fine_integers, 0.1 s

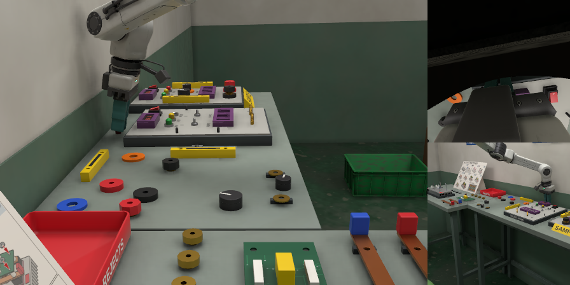R 923 -217 31, 21 -1 -98, -8 -100 0, 12. Base. Camera 734 823 310, -3 -95 -30, -100 3 -3
92264,-21712,3143,31163,-1177,3242,1155,0,0,0

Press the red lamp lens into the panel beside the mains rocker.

89633,-23577,6699,31181,-1151,3195,42,5,-16,0
